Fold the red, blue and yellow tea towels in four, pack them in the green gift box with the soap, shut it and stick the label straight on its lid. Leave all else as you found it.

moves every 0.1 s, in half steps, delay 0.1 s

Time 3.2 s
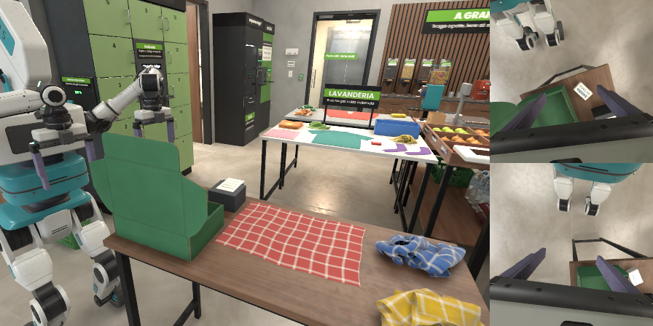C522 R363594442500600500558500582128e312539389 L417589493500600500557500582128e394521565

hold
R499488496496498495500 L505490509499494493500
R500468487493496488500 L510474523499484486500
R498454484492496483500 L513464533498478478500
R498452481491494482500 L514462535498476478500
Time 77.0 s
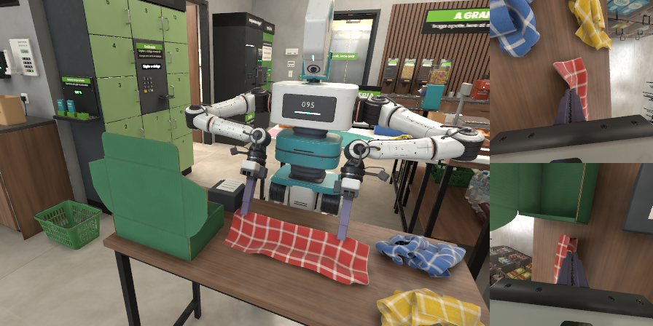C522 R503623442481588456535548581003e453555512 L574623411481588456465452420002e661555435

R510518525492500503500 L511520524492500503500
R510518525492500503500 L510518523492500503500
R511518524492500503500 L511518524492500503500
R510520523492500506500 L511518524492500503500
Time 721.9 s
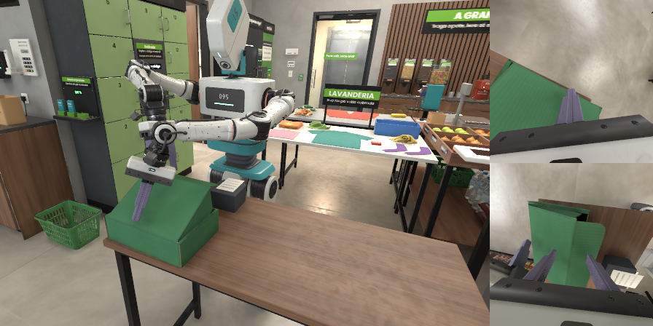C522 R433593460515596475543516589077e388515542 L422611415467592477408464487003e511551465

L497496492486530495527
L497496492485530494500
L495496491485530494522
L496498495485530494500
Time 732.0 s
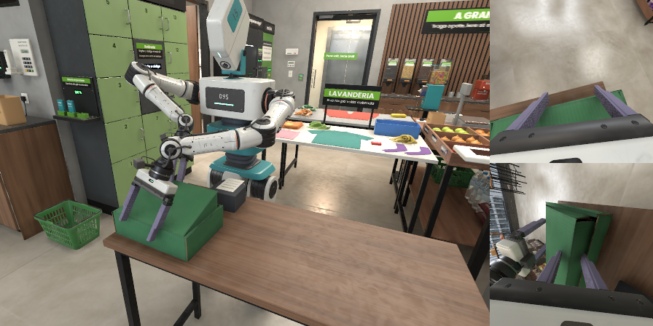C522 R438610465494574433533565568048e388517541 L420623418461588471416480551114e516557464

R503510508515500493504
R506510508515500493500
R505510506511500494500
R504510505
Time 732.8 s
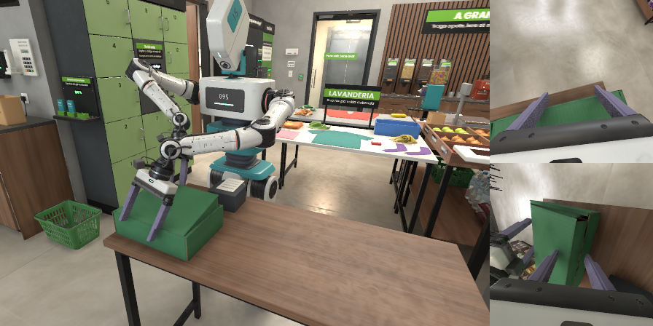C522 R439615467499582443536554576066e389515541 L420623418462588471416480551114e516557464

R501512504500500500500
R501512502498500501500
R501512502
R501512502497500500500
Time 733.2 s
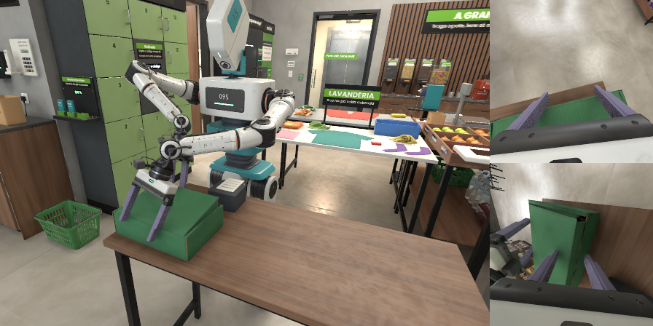C522 R439617468498581442536555575066e389517540 L420623418462588471416480551114e516557464

R500512500
R500512500498500501500
R500512500
R500514500498500501500
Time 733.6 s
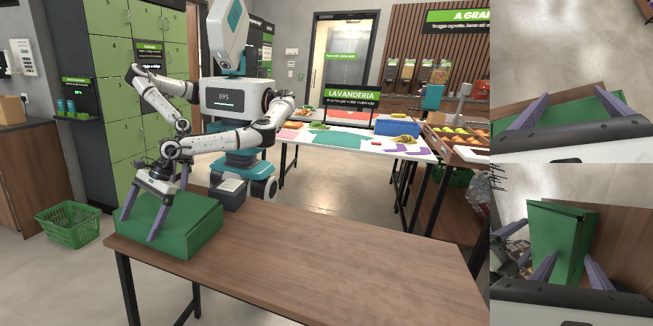C522 R439619468498580440536557574066e389521539 L420623418462588471416480551114e516557464

R500512500
R498514501
R498514501e502506496
R498512501e502506496
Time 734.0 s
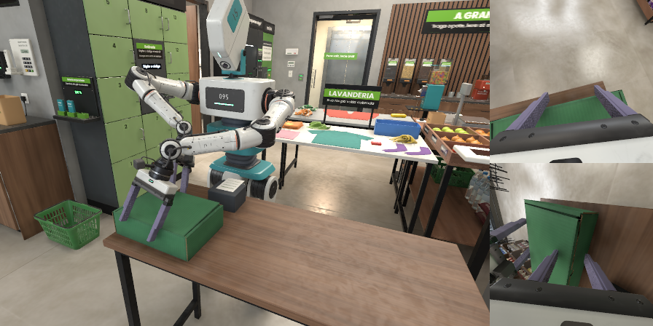C522 R439622468497579439535558574066e388523538 L420623418462588471416480551114e516557464

R500510500e500506497
Re503502498
hold
hold
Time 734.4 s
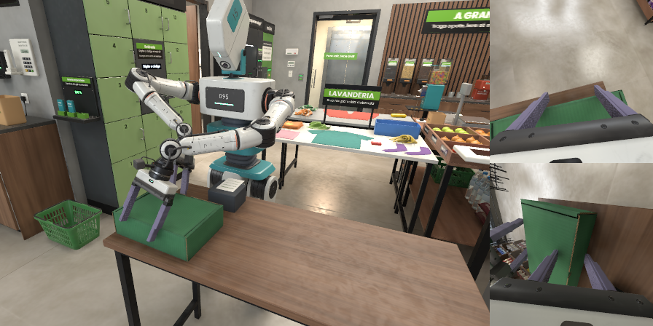C522 R439623468497579439535558574066e389523538 L420623418462588471416480551114e516557464

hold
R501476502 L508478504500500500495
R502452506 L515452506500500500490
R502440506 L518436504
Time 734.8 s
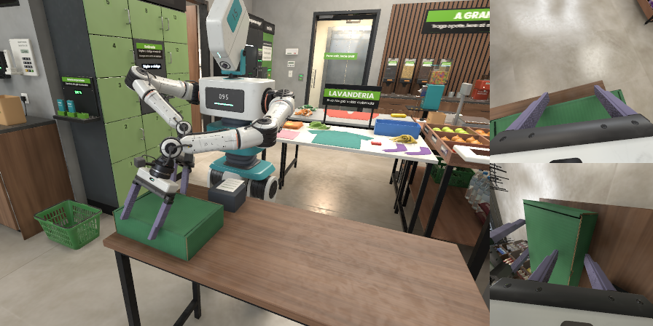C522 R439618469497580439535557574066e389519540 L422618419462588471416480551114e519555462

R499446506500500500495 L519444508500498503484
R488460497500500497500 L517460509500492513500
R473474491503498495490 L518476514499484521494
R466482489505496493500 L520482515497482525500
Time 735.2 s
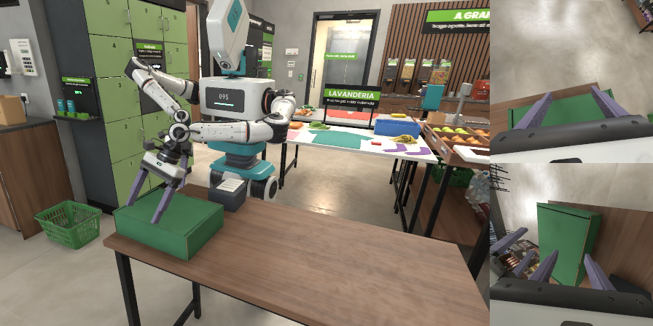C522 R436609469499580440536556575066e387512545 L426609421456584468415473546092e529553459

R465482487505496493485 L520480515498482527493
R465482487503498495500e472502529 L520480515498480527500
R465482487502498493494e463520531 L520482515498480527494
R464484490504496492500e466520532 L518480514498482527500
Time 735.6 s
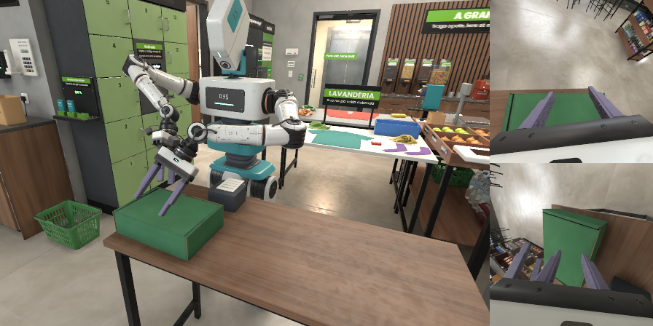C522 R429606466504582443537552577045e383511550 L430605424446574460416458535079e539556459

R466482489505496493495e471518528 L521480514500482526493
R467480487503498495500e478512524 L522480516500482526500
R466482489503498495495 L521480514498480527494
R466482489502496493500 L521482514498480527500
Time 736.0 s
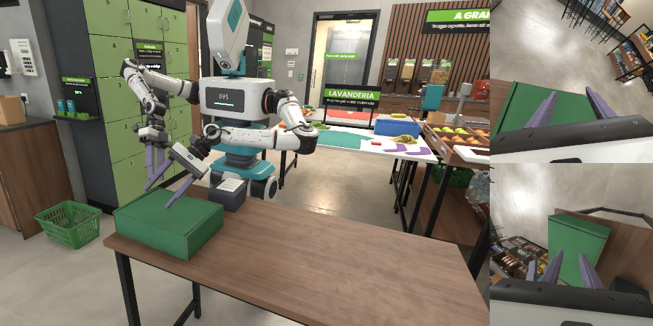C522 R422602464510583445538548579035e376515556 L435600427439562451422442524066e550561460

R465480487504496492495 L521480514498482527493
R464482490505496493500 L522480516498482527500e531524514
R467484490503496495496 L524480514498480527496
R476488488502498496500 L520488515498480527500
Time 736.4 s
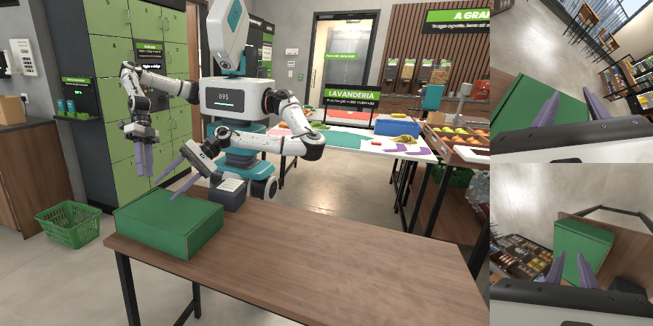C522 R414597461516584448538543582026e373517560 L440596431435548441433427515055e557567463

R484496490502498496495 L515494516498480527496
R488498491503498498500 L516494518498480527500
R489498493503500498496 L515494519498482527496
R491498492500500497500 L516494518495482527500
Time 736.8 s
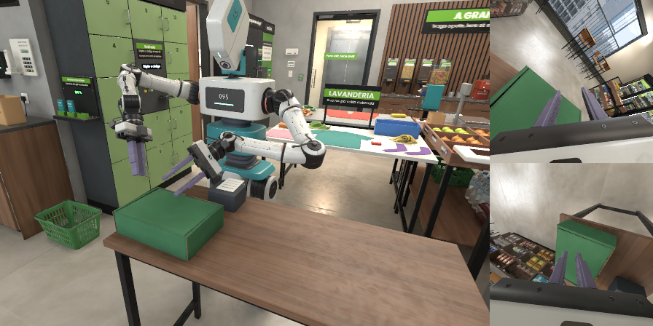C522 R410596459519585450538540583017e372520561 L443594435436534431448415506047e560576467

R490498490500498497496 L518496516497480525495
R488498491503498498500 L518496519498480527500
R488498491503498498496 L518496519498480527496
R490498490502498496500 L518496519498480527500
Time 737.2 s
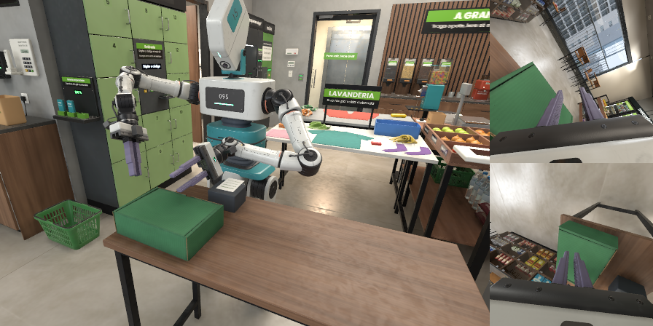C522 R408596457522585452538538584008e372522560 L447593439442520421466406501038e559586473

R490498490 L518496519497480525496
R489500493502500496500 L518496519497482525500
R489496493502498496492 L520496520497482528495
R490496490 L520496520497480528500
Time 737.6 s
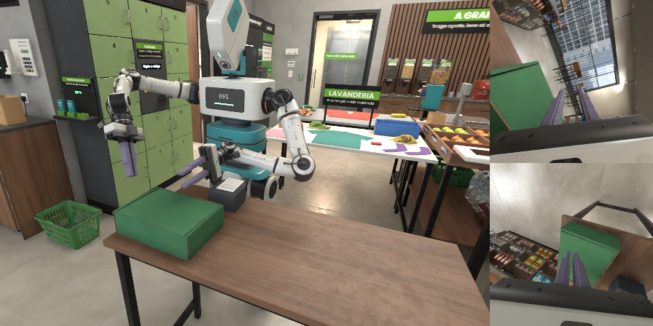C522 R406595455525585453538536585000e371524559 L452592443451508413486401500029e556595480

R491500492502498499500 L519496518498482524500
R493500495 L511496511498488514500e484514512
hold
L500500500
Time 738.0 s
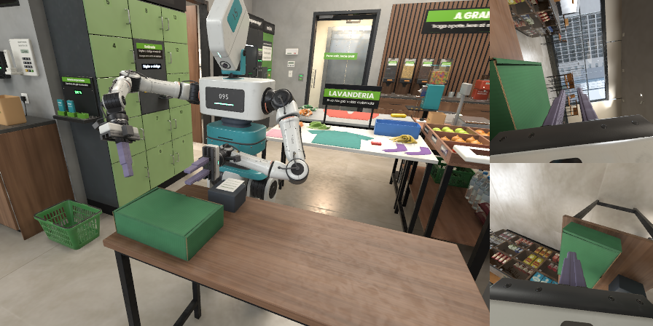C522 R404595454526585454537535586000e372526558 L455591446460500408500400500029e552601485

L500502500500500500500
hold
hold
hold
B498500500
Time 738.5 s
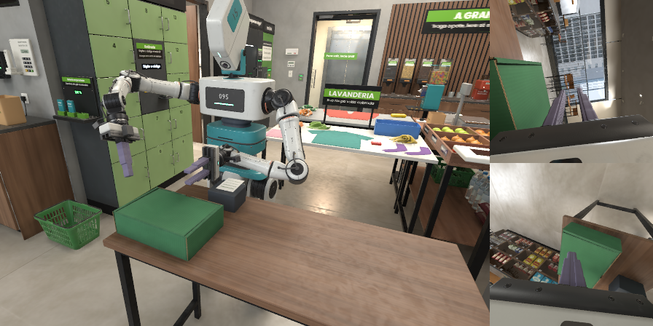C522 R404595454526585454537535586000e372526558 L455591446460500408500400500029e552601485

B490500500
L500498500 B479500500
B468500500
B459500500
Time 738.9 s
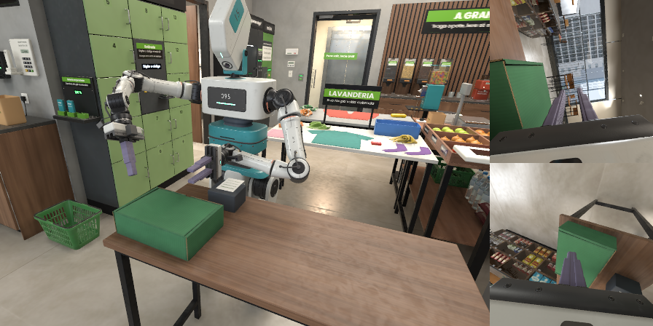C522 R407595459526585455537534586000e374526561 L458592451460500408500400500029e555601489

R501498502 B451500500
B445500500
B440500499
B436500499
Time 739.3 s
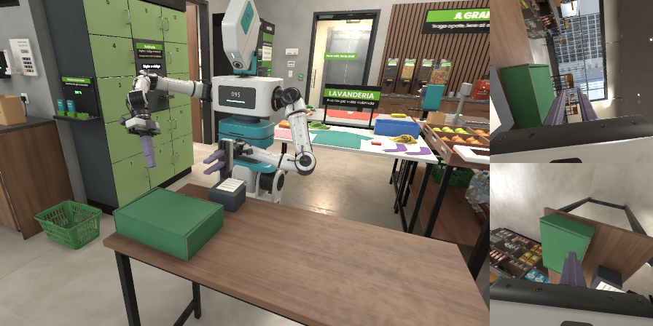C522 R418595479526585454537535586000e384526580 L469591471460500408500400500029e565601507

B434500500
B435500500
B437500500
B441500500
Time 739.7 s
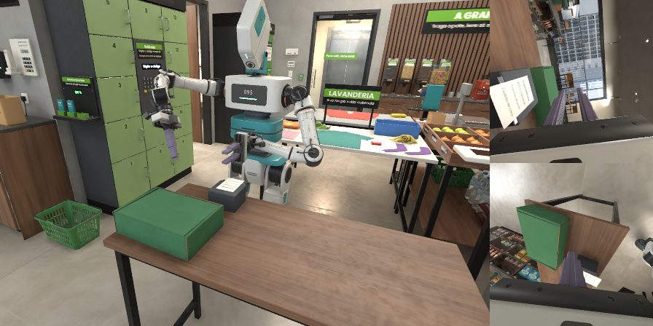C522 R434595507526585454537535586000e402526611 L485591500460500408500400500029e583601538

B446500500
R500500500502500499500 B453500500
B462500500
B471500500
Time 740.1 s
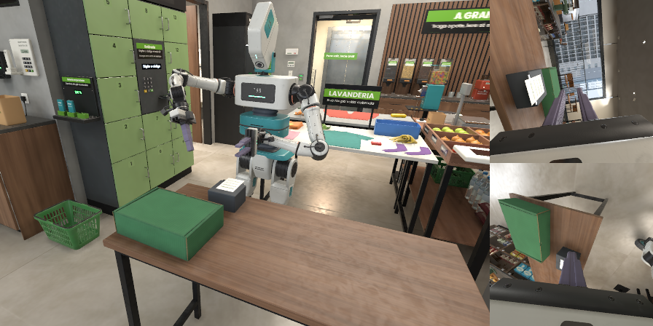C522 R445594526526585455538534586000e413526629 L496591518460499408500400500029e593601557

B481500500
B492500500
hold
R498504497
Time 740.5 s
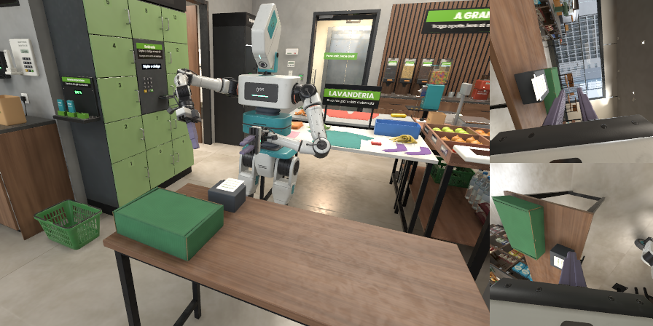C522 R448594531526585455538534586000e416526634 L499591523460499408500400500029e596601561

hold
hold
hold
hold
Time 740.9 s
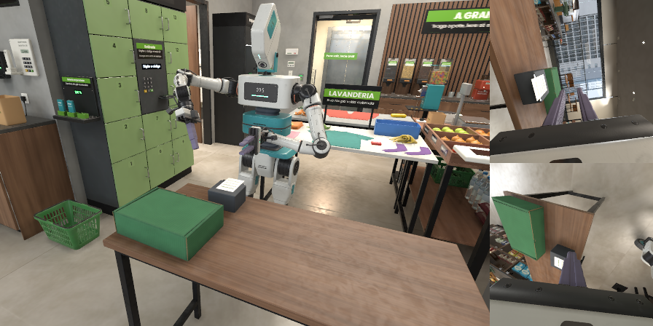C522 R447595530526585455538534586000e415526634 L498591522460500408500400500029e596601561

hold
L499526496
L499552488
L497562487
L497564487500500500497
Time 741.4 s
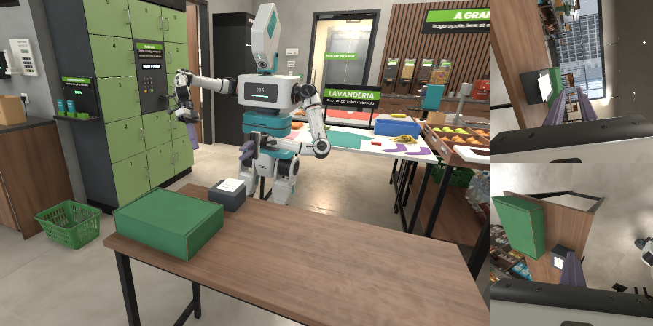C522 R447595530526585455538534586000e415526634 L498600520460499408500400500029e597602563

L497562487
L496562488e499504506
L497564487502500499500e495504504
L497558487502500499495
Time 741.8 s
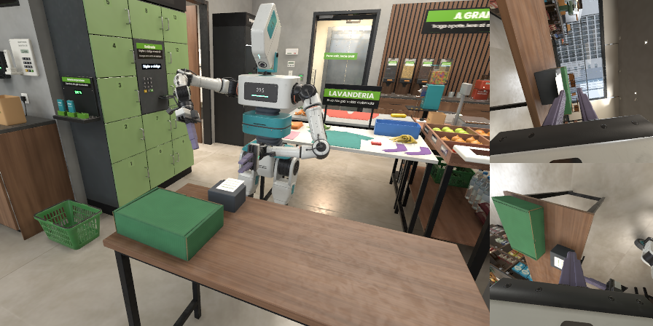C522 R447595530526585455538534586000e415526634 L497613518460499408501400501026e597603564

L495540484
L492516481
L491506479
L491504479
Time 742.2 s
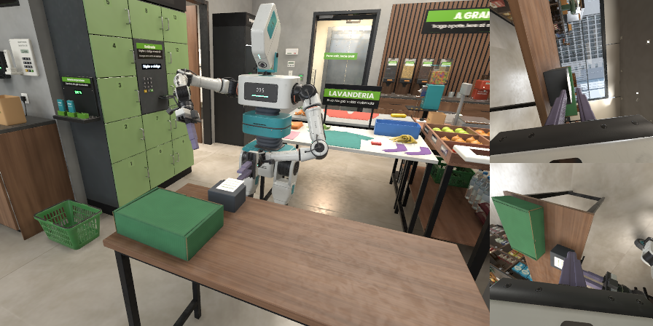C522 R447595530526585455538534586000e415526634 L496620514461500408500400500024e596604565

L490502477
L489502476
L487500474
L490500475
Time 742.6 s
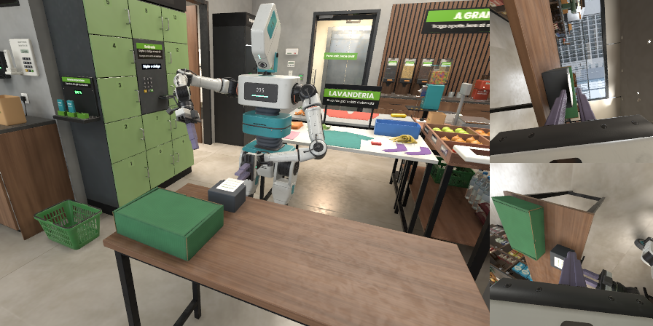C522 R447595530526585455538534586000e415526634 L494621509460500408500400500024e593604564

L493500485
hold
L500500500
hold
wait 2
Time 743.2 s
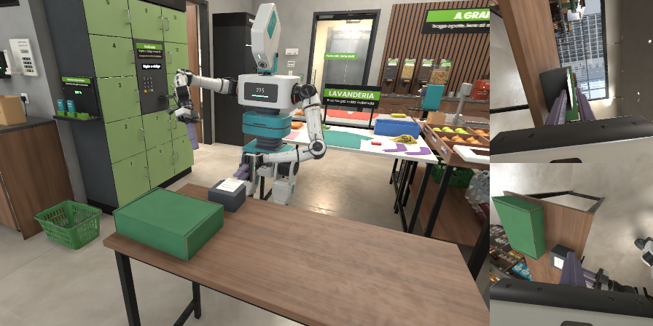C522 R447595530526585455538534586000e415526634 L492620506460500408500400500024e592603563

hold
L500502500500500500475
hold
hold
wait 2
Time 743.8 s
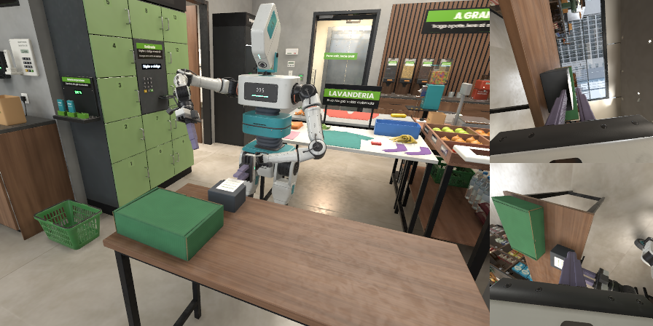C522 R447595530526585455538534586000e415526634 L493621506460500408500400500012e592603563

hold
hold
hold
hold
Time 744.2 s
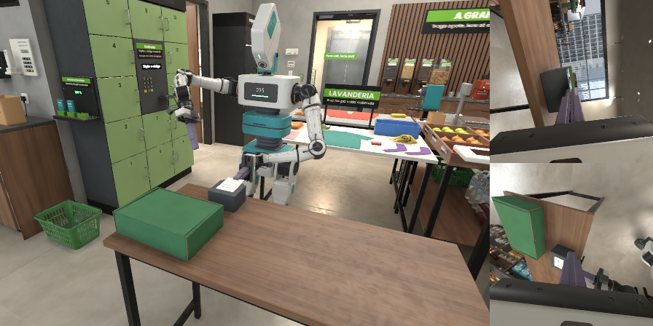C522 R447595530526585455538534586000e415526634 L492621506460500408500400500000e592603563

hold
L500498500
L500492500
L500488500
L500488500
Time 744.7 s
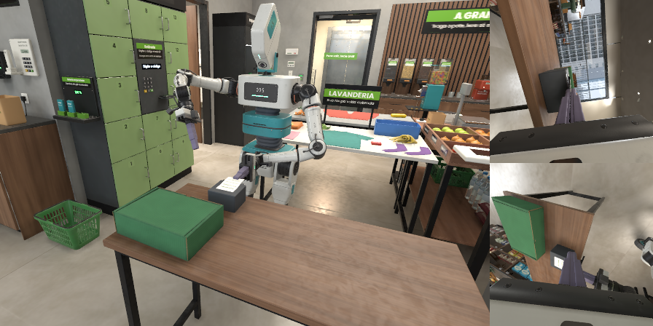C522 R447595530526585455538534586000e415526634 L492620506460500408500400500000e592603563

L500488500
L500488497
L500488497
L499488498
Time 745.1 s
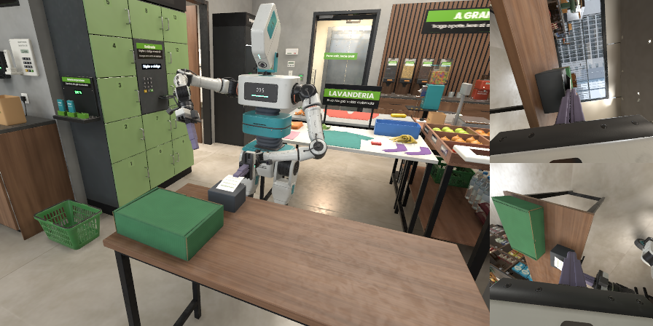C522 R447595530526585455538534586000e415526634 L492617505460500408500400500000e593602562

L500492500
L500496500
hold
hold
L500498500
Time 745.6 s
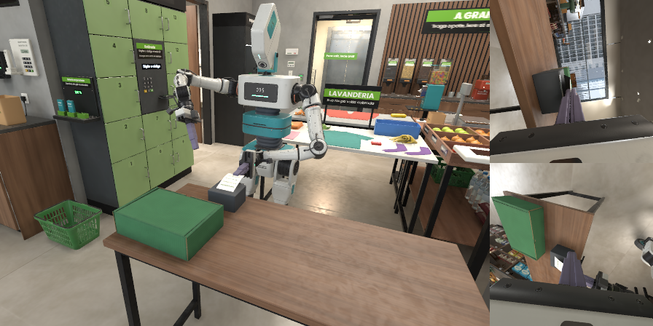C522 R447595530526585455538534586000e415526634 L492616505460500408500400500000e593602562

L500494500e501492492
L499490498
L499488498
L500488500
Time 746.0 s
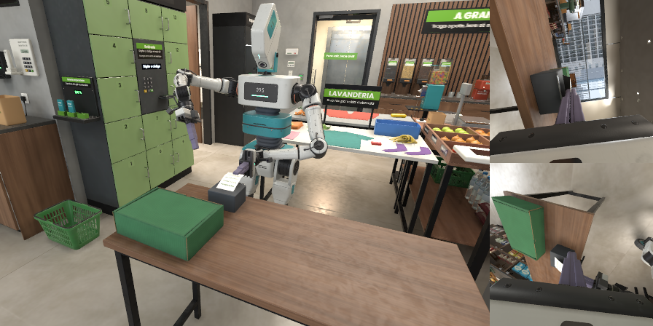C522 R447595530526585455538534586000e415526634 L492614505460500408500400500000e593601561

L500488500
L500490500
L500488500
L499488498
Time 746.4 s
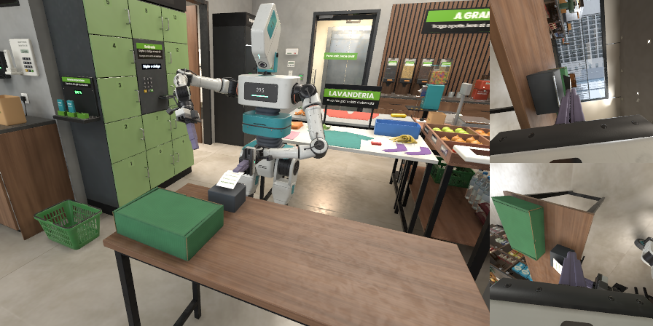C522 R447595530526585455538534586000e415526634 L492612505460500408500400500000e593601560

L500488497
L500488500
L500490500
L500490500
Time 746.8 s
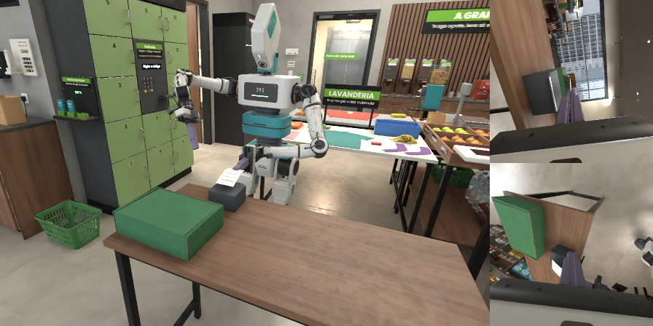C522 R447595530526585455538534586000e415526634 L492609505460500408500400500000e593600560

L500488500
L500492500
hold
hold
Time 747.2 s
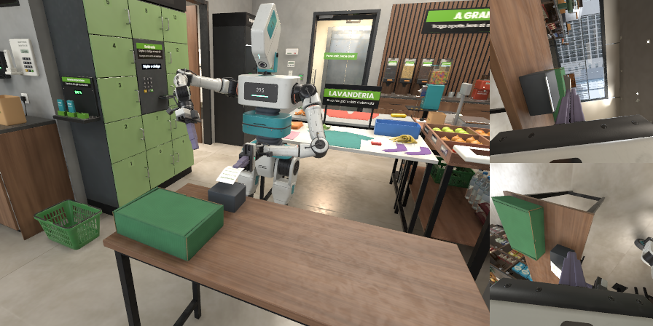C522 R447595530526585455538534586000e415526634 L492607505460500408500400500000e593600559

L500500500
hold
L500498500
L497490505503502498500
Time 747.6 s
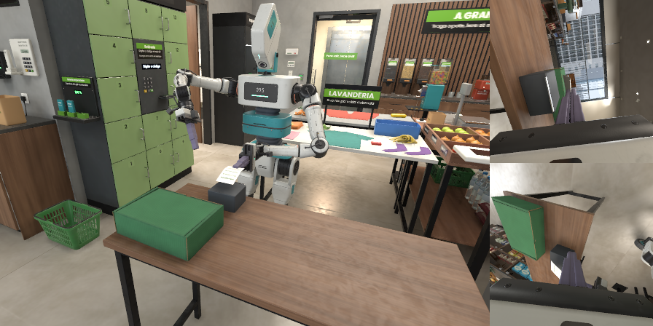C522 R447595530526585455538534586000e415526634 L492607505460500408500400500000e593600559

L493482513508502497500
L491478517508502497500
L491476517508502497500
L491476517508502497500
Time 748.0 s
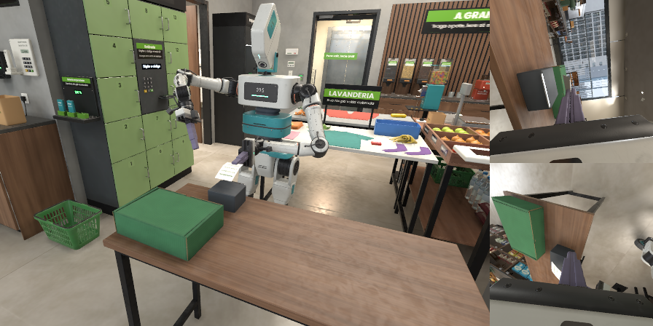C522 R447595530526585455538534586000e415526634 L491603508459505409497400495000e593599559

L489478519508502497500
L485484520508500497500
L480490520508500497500
L480492523508502497500
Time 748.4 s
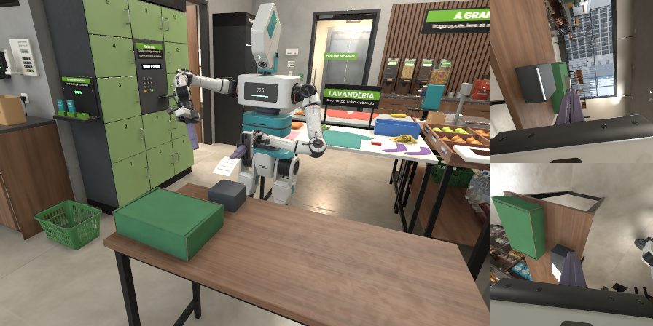C522 R447595530526585455538534586000e415526634 L488599512459512410495401489000e590599558

L478492524509502495500e472498497
L477492523509502495500e469496496
L479492522508502497500
L487496513
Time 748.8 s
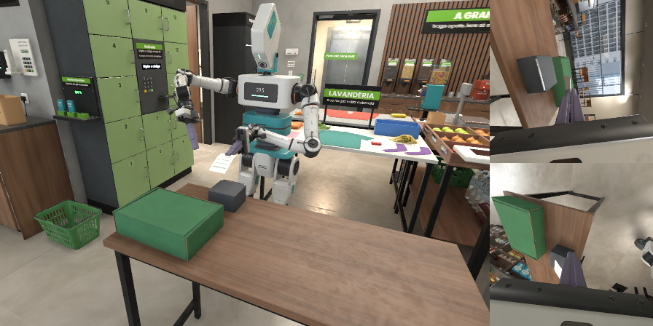C522 R447595530526585455538534586000e415526634 L482597518458520412491402482000e582599558

hold
L500500500
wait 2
B501500500
B506500500
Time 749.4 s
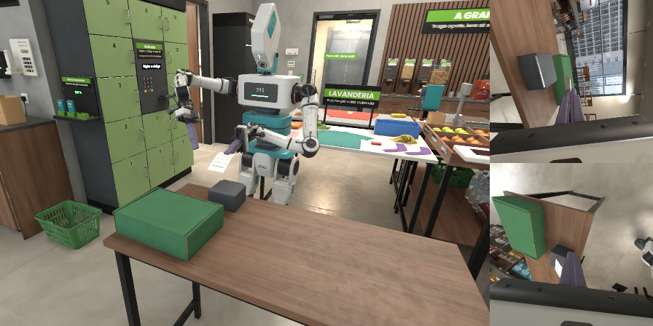C522 R447595530526585455538534586000e415526634 L482597518458520412491402482000e581599558

B516500500
B527500500
B538500500
B547500500
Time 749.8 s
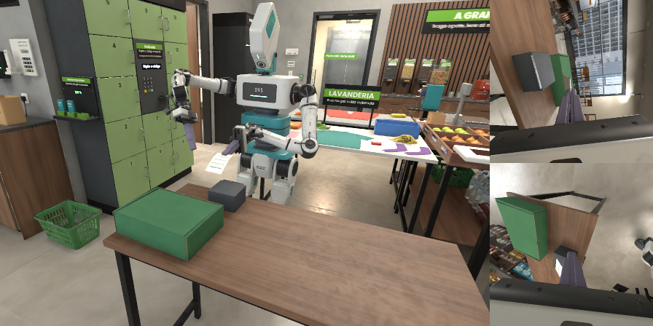C522 R444594525526585455538534586000e412526628 L479596513457520412491402482000e578599552

B554500501
B559500501
B563500500
B565500500
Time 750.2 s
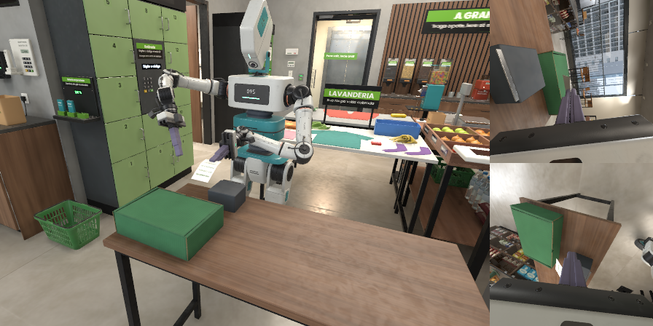C522 R433595504526585455538534586000e401526608 L467597493458520412491402482000e567599532

B564500500
B562500500
B558500500
B552500501
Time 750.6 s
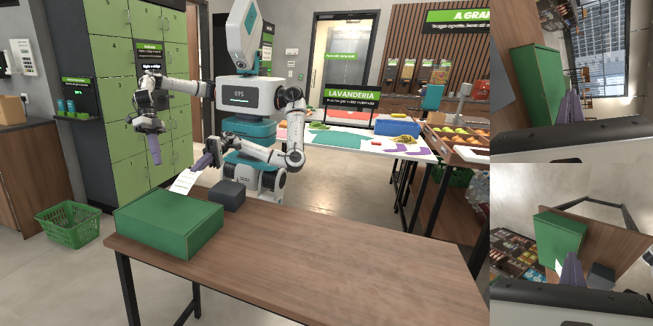C522 R418595479526585455538534586000e386526583 L453597468458520412491402482000e552599508

B544500501
B535500500
B525500500
B514500500
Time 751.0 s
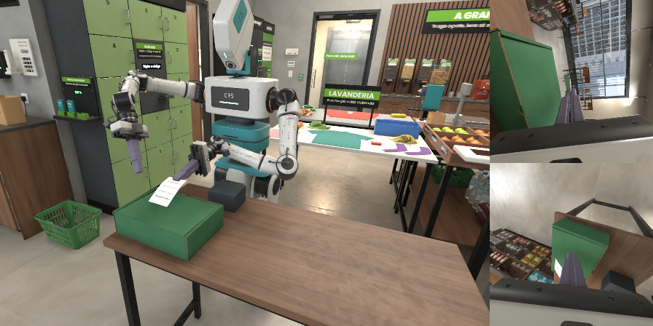C522 R408595460527585455537534586000e375526563 L442597449458521412491402482000e541599488

hold
hold
hold
hold
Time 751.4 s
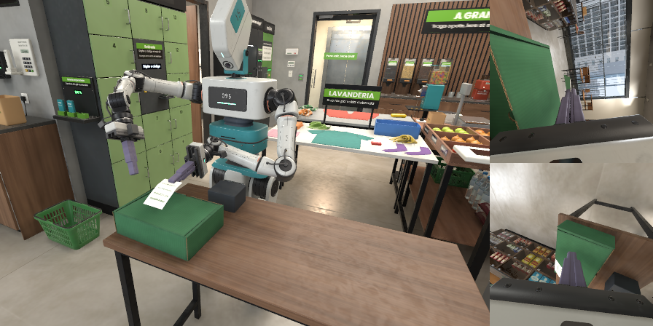C522 R407595459527585455537534586000e375526562 L441597447458520412491402482000e541599487

hold
hold
hold
R510502487501502502500 L501506502503500498500
